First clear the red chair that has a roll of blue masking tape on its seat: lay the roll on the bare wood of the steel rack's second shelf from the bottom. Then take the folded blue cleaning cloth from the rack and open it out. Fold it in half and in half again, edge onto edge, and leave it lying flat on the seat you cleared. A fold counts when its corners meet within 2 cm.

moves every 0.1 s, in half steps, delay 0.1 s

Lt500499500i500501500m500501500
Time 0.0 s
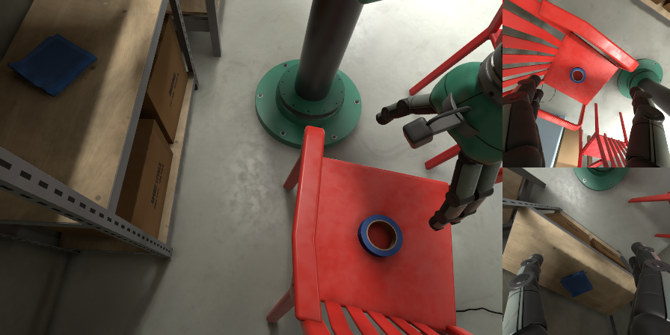C566 R444577435500600500558500418126t500425646i512574647m488574647e481464463 L547579288500600500469500595126t500575645i512426647m488426647e560467333

L506512500499494501500t500494500i500506500m500506500
L511530500494484503500t500488500i500512500m500512500
L520556503490468504500t500488500i500512500m500512500
L528582506489454506500t500490500i500511500m500511500
L537598503486444509500t500493500i500511500m500511500
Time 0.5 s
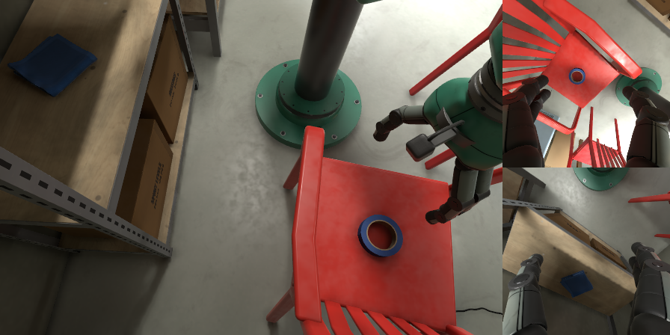C566 R443577435500600500558500418126t500425646i512574647m488574647e481464463 L550587288498600495455503589107t500563646i512439647m488439647e561470333

L538608504483440511500t500495500i500511500m500511500
L544612504482440510500t500495500i500511500m500511500
L552618507482440510500t500494500i500511500m500511500
L559618503480442509500t500493500i500511500m500511500
L565618505480446509500t500492500i500512500m500512500
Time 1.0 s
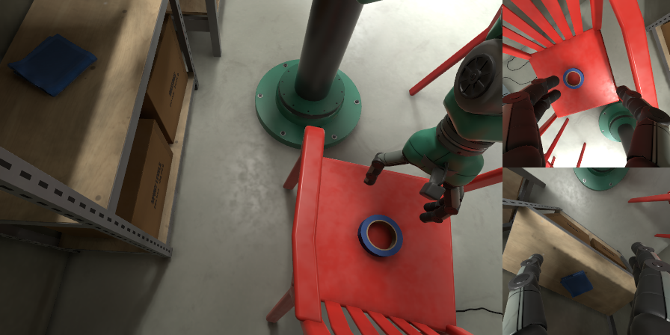C566 R443576435500600500558500418126t500425646i512574647m488574647e481464463 L561615289496598480416507554082t500554646i512455647m488455647e566486327

L571616505483452509500t500491500i500512500m500512500
L575612507483458509500t500491500i500505500m500505500
L579612505483462509500t500491500i500505500m500505500
L581608504483466509500t500491500i500504500m500504500
L581606507484468507500i500501500m500501500e609622490
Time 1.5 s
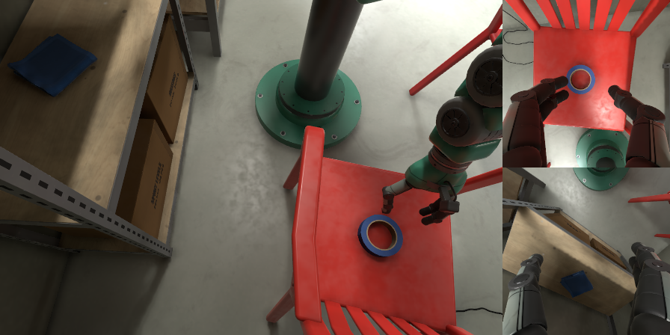C566 R443576435500600500558500418126t500425646i512574647m488574647e481464463 L580644289499594466402505517057t500541646i512466647m488466647e584513318

L576602505486468506500t500494499i500507499m500507499e602620500
L562586505487472504500t500498500i500501500m500501500e586604507
L547562504490480504500t500496499i500503499m500503499e564576513
L528534500494490503500t500497500i500498500m500498500e537544508
L516518499497494500500
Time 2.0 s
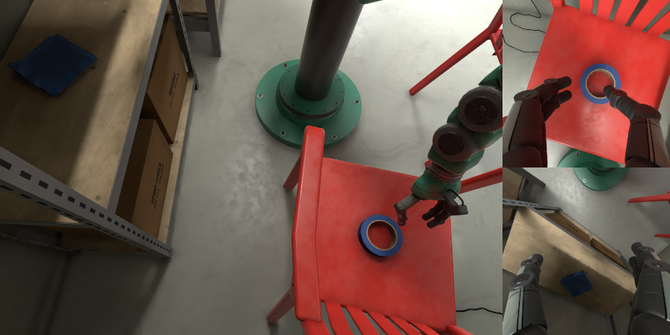C566 R443576435500600500558500418126t500425646i512574647m488574647e481464463 L596666290502590457400500494045t500533645i512471646m488471646e610541318

L506508500
L503504500
hold
hold
L500504500
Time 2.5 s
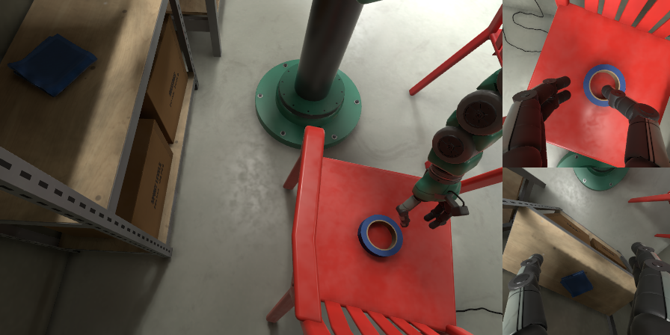C566 R443576435500600500558500418126t500425646i512574647m488574647e481464463 L597667290503590457400500493046t500532646i512469646m488469646e610543318

L500520497
L501542493
L501566490
L500580489
L500582494
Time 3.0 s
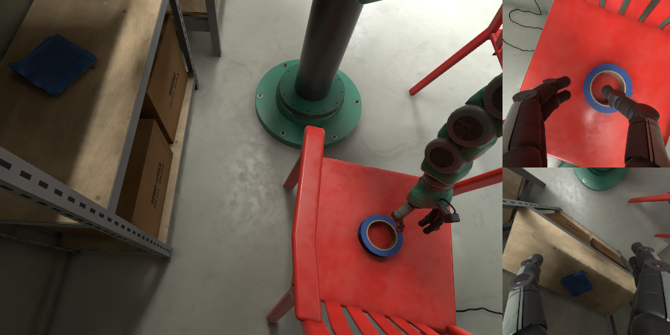C566 R443576435500600500558500418126t500425646i512574647m488574647e481464463 L597679288503590457400500493046t500532646i512469646m488469646e610555316

L501572496
L499564501
L499550499
L500530500
hold
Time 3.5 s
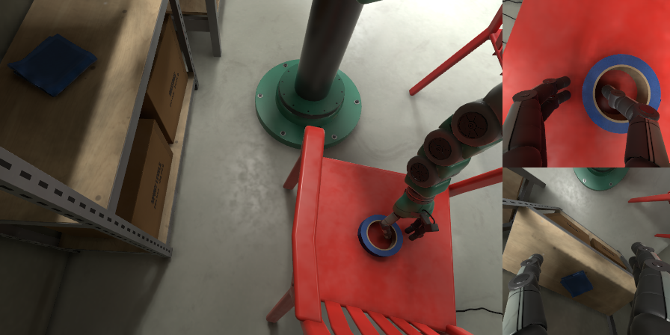C566 R443576435500600500558500418126t500425646i512574647m488574647e481464463 L598693287504590457400501493045t500532646i512469646m488470645e606568315

hold
Lt500497500i500503500m500501501
Lt500495500i500505500m500503501
Lt500495500
Lt500495500i500505500
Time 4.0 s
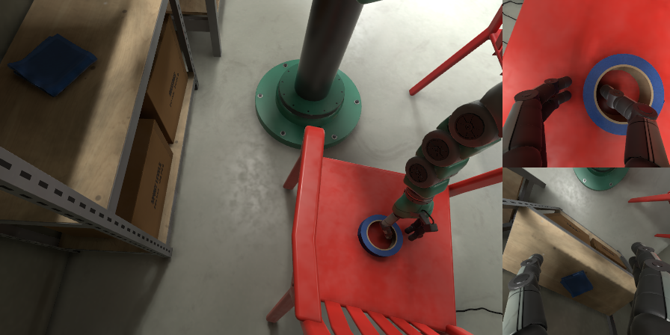C566 R443576435500600500558500418126t500425646i512574647m488574647e481464463 L598693287504590457400502493040t500529646i512472646m488470645e606568315

L497506503t500495500i500505500
Lt500495500i500505500m500503501
Lt500495500i500505500m500498501
Lt500495500i500505500
Lt500495500i500505500
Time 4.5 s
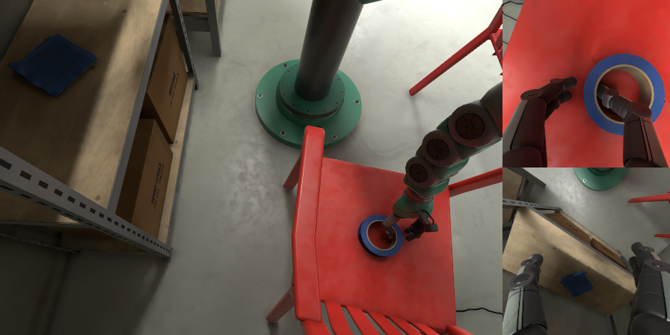C566 R443576435500600500558500418126t500425646i512574647m488574647e481464463 L598693287505590457400502493030t500521646i512479646m488470645e606568315

Lt500495500i500505500
Lt500495500i500505500
Lt500495500i500505500
Lt500495500i500505500
Lt500499500i500501500
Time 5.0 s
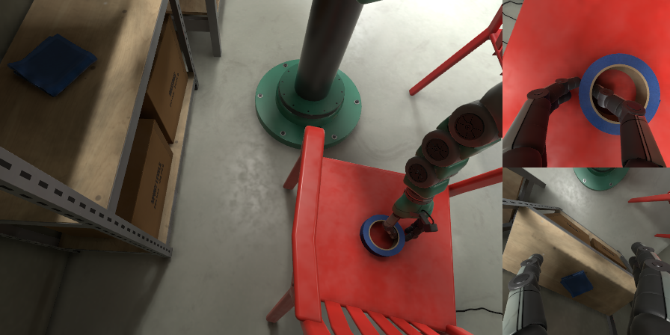C566 R443576435500600500558500418126t500425646i512574647m488574647e481464463 L598693287504590457400502493020t500515646i512485647m488470645e606568315

Lt500493497i500506498m500504501
Lt500486493i500511495m500510499
Lt500482490i500515493m500514497
Lt500484492m500514498
Lt500485493i500518492m500508499
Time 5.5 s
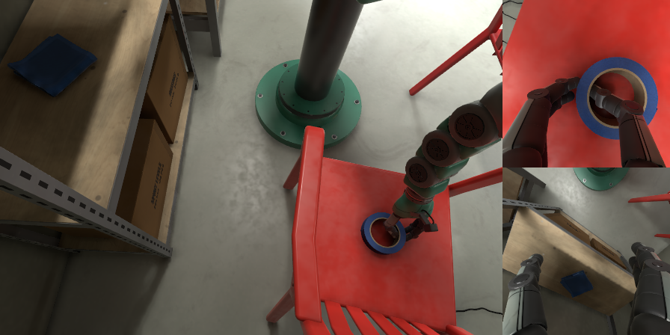C566 R443576435500600500558500418126t500425646i512574647m488574647e481464463 L598693288504590457400501493010t500510643i512485646m488480643e606568315

Li500520492m500501502
Lm500500501
L497498500
L496480499
L493452496501498501500e507452499
L491412492503498503500t500491496i500517494m500497501e506412497
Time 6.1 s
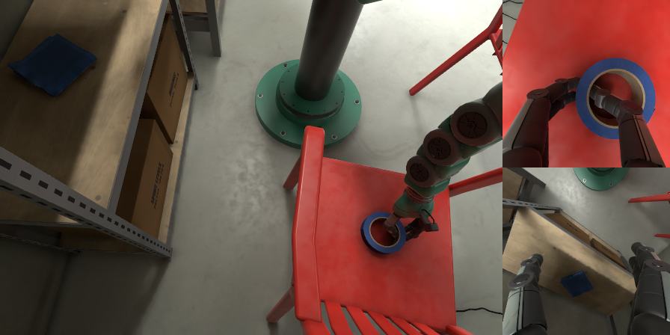C566 R443576435500600500558500418126t500425646i512574647m488574647e481464463 L597691287504590457400501493010t500510644i512485646m488480644e606567315

L491382489504498501500t500490496m500498501e500380497
L491364486504498501500t500489495m500503499e490358501
L489360489507498501500t500486494i500518493m500506499
L489358486507498501500t500485492i500518492m500506498
L484358487507498501500t500483493i500520492m500506499
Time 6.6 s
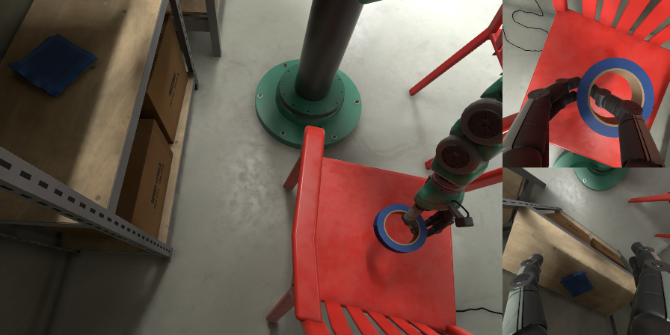C566 R443576435500600500558500418126t500425646i512574647m488574647e481464463 L594660285504592460400500491010t500511645i512486647m488481644e604538315

L476360490507500501500
L463364492507504501500
L435380497507510501500
L408400505504516501500
L384426509501520501500
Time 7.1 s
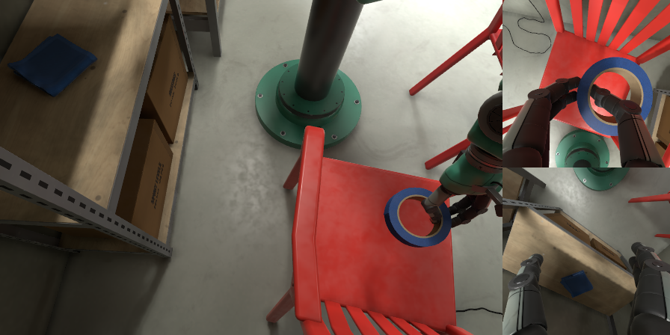C566 R443576435500600500558500418126t500425646i512574647m488574647e481464463 L584627283502593465400500494009t500510645i512485647m488482645e588503322

L373450515501524501500
L364466517501528501500
L360476522500530503500
L361480523499530501500
L361480523499528501500
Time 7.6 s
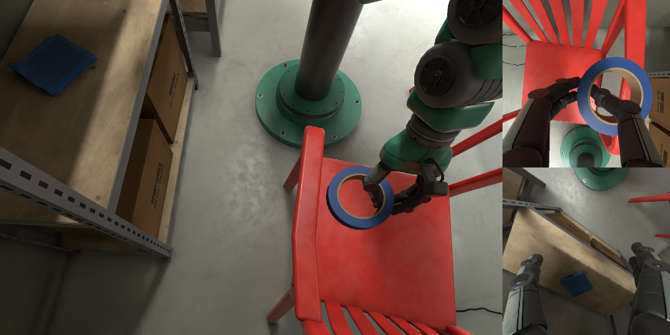C566 R443576435500600500558500418126t500425646i512574647m488574647e481464463 L551616288494593465401500517009t500510645i512485647m488482645e562491329

L360480522500528503500
L360480522500528503500
L361480520499530501500
L361480520499530501500
L363484524500528503500
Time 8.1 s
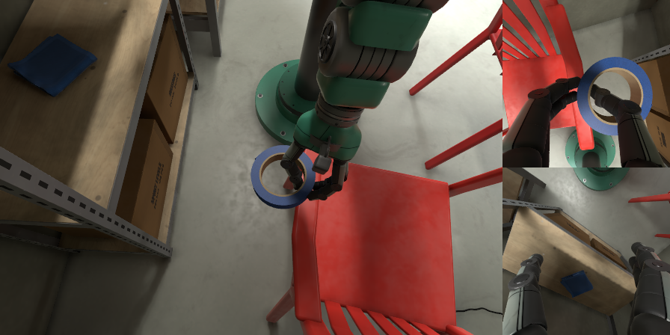C566 R443576435500600500558500418126t500425646i512574647m488574647e481464463 L516612293486593466409501541009t500510645i512486647m488482645e537488337

L364492532499528504500
L367504537499528504500
L367514543497528503500
L371524550496526504500
L379536560497526506500
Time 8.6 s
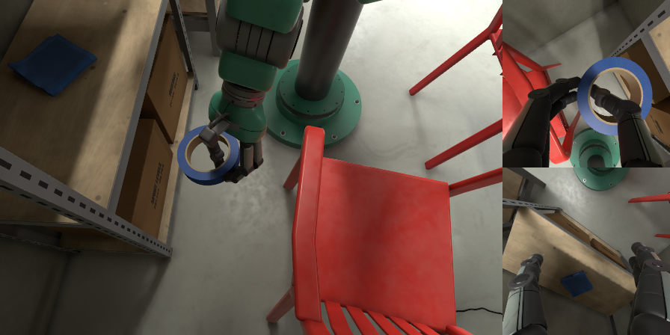C566 R443576435500600500558500418126t500425646i512574647m488574647e481464463 L481612303477592469421501561009t500510645i512486647m488482645e514489345

L386544564497524506500
L387548565497524506500
L387552568497524506500
L388552567497524506500
L388550567496524507500
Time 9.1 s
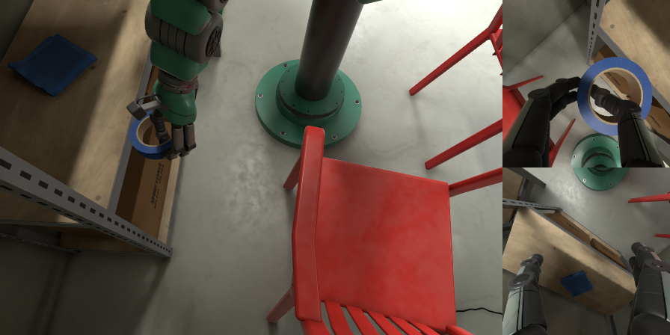C566 R443577435500600500558500418126t500425646i512574647m488574647e481464463 L451623320468591473436500576009t500510645i512486647m488482645e495500353

L390552565497524506500
L386552558497522506500
L380550541499520504500
L377548507499518501500
L375540475499514501500
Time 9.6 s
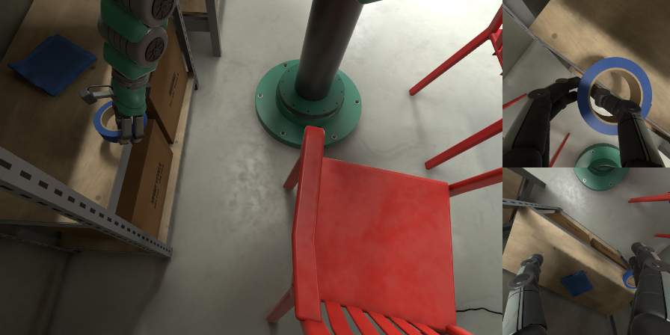C566 R443576435500600500558500418126t500425646i512574647m488574647e481464463 L418637333461589478452501588009t500510645i512486647m488482645e471519363

L391538462501510499500e449574478
L412532463503508500500
R500500500 L445530468
L475536486
L494526494
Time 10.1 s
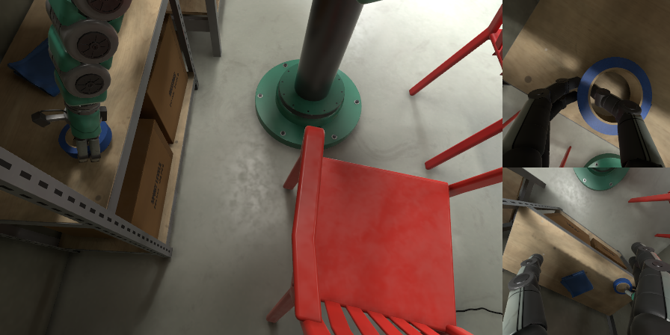C566 R443577435500600500558500418126t500425646i512574647m488574647e481464463 L400646327461590481458500591009t500510646i512486647m488482645e462535359

hold
hold
hold
R500500500 L500504500
L500508500
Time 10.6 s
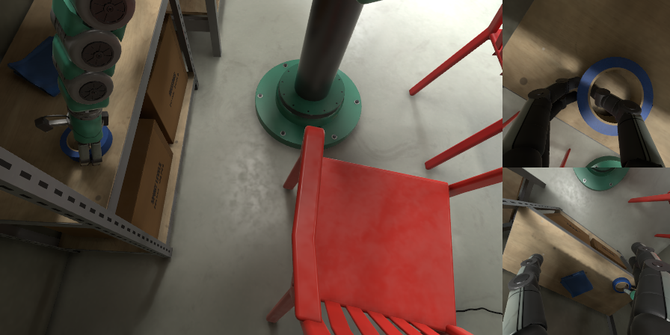C566 R443577435500600500558500418126t500425646i512574647m488574647e481464463 L400648327460590481458500591009t500510645i512486647m488482645e462536358

L500512500
L500512500
L500512500t500484492i500522491m500505498
L500500500
hold
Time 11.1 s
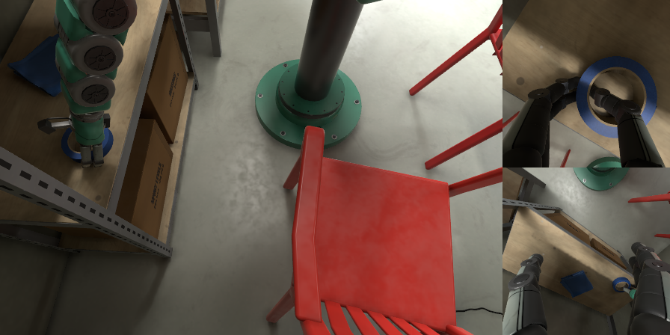C566 R443577435500600500558500418126t500425646i512574647m488574647e481464463 L400650326460590481458500591009t500510645i512485647m488482644e462538358

hold
L500500500
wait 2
Lt500489495i500516494m500504499
Lt500497499i500505499m500501500
Lt500501500i500499500m500499500
Lt500501500i500499500m500498500
Lt500501500i500498500m500498500
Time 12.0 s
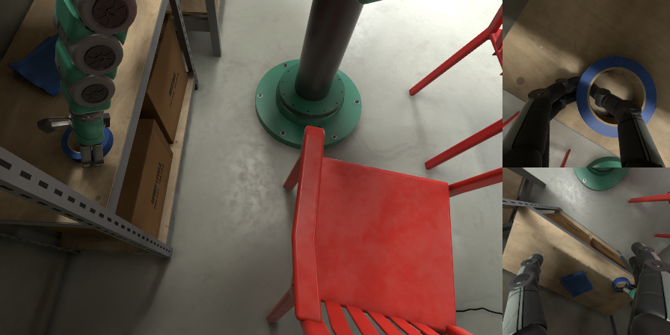C566 R443577435500600500558500418126t500425646i512574647m488574647e481464463 L400649327460590481458500591011t500511646i512484648m488481645e462537358

Lt500502500i500498500m500497500
Lt500509499i500494499m500493500
Lt500517499i500490498m500486501
Lt500516500i500490499m500485502
Lm500486502
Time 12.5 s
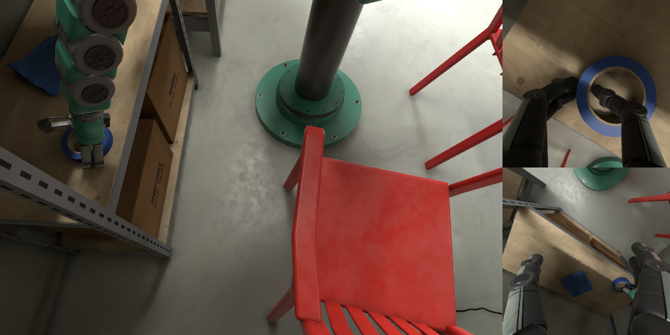C566 R443577435500600500558500418126t500425646i512574647m488574647e481464463 L400649327460590481458500591027t500520645i512478647m488474645e462537358

Lm500488501
Lt500501500m500490501
Lm500492501
Lm500494501
L500502500
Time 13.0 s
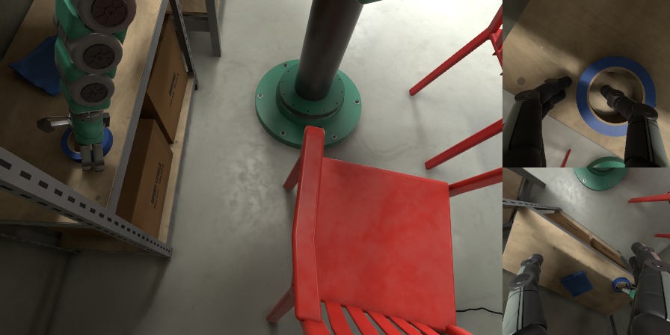C566 R443577435500600500558500418126t500425646i512574647m488574647e481464463 L400649327460590481458500591047t500530645i512471647m488460647e462537358

hold
L503496500m500497500
L511476506
L516456513500504500500m500502500
L516448527492518503500m500506500
L507450535483532503500m500508500
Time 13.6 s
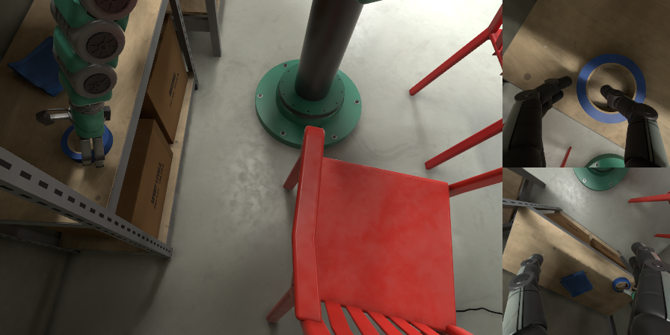C566 R443577435500600500558500418126t500425646i512574647m488574647e481464463 L402644328460590482460501591048t500530645i512471647m488458647e463532359

L503468540480536503500m500507500
L497488531482534504500m500506500
L496498527484530504500m500506500
L494500525483530503500m500505500
L493498527483530503500m500504500
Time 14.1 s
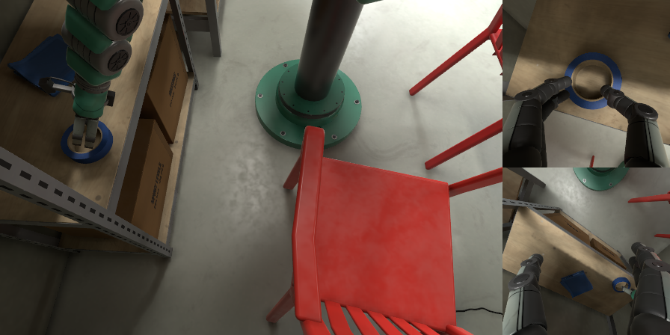C566 R443577435500600500558500418126t500425646i512574647m488574647e481464463 L402638337450585481487514598043t500530645i512471647m488468647e468525362

L493500530483532503500
R500500500 L493500530482534504500
L493502530482532504500
L496502524484528504500e525520508
L496500518489522503500e511510503
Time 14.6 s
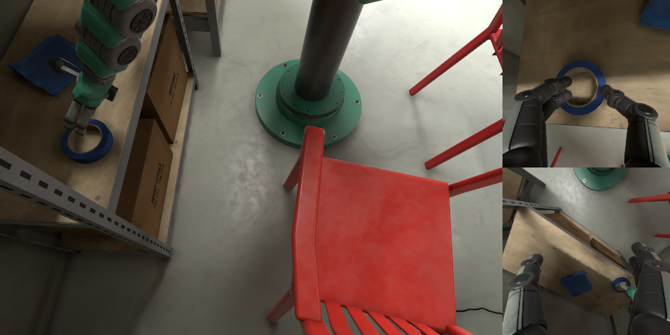C566 R443577435500600500558500418126t500425646i512574647m488574647e481464463 L400637344443580484514529595042t500530645i512471647m488471647e474529364

L494500517490520504500e500500494
L494500517490520504500
L496500518490520501500
L496498518490520501500
L494498525484532504500
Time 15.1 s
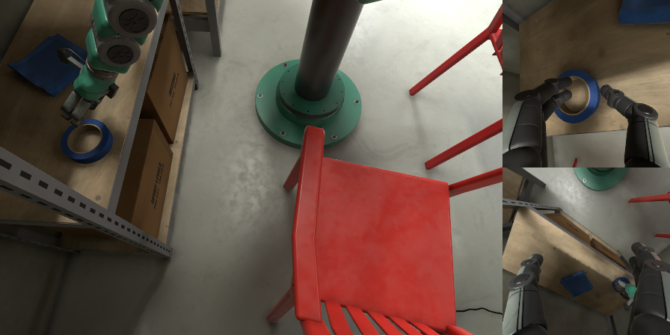C566 R443577435500600500558500418126t500425646i512574647m488574647e481464463 L398637349438578487530538587042t500530645i512471647m488471647e475530364

L490498538476548507500
L487498552469560509500
L486498557469562509500
L486498554469562509500
L486498551469564509500
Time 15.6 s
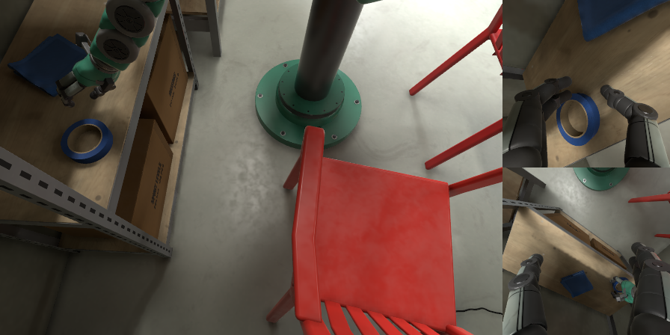C566 R443577435500600500558500418126t500425646i512574647m488574647e481464463 L395637360431572499559558556042t500530645i512471647m488471647e473530364

L485498552469564509500
L486498554469562509500
L485496552469562509500
L485496547469560509500
L486496540475550509500
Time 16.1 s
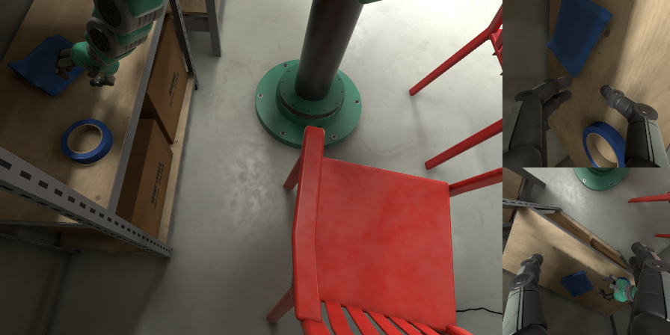C566 R443577435500600500558500418126t500425646i512574647m488574647e481464463 L391636375431570519570571494042t500530645i512471647m488471647e466530367

L490496530483534506500
L494498517490520504500
L496498507496510501500
L500500503497504500500
hold
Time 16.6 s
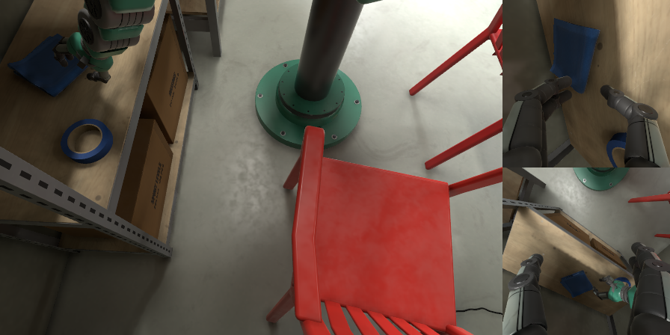C566 R443577435500600500558500418126t500425646i512574647m488574647e481464463 L389635379433570525565572476042t500530645i512471647m488471647e464530369

hold
hold
L482514510500506500500
L463530520501512499500
L451542527500514497500
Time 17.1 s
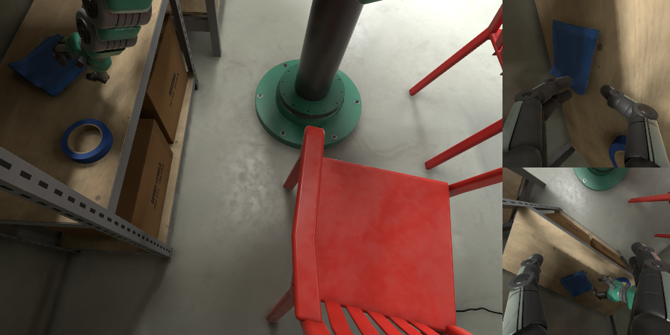C566 R443577435500600500558500418126t500425646i512574647m488574647e481464463 L386638382434570528564571473042t500530645i512471647m488471647e461534370

L445542527499512499500
L449532528500508500500
L456522521
L473510513499500501500
L487502504499500501500
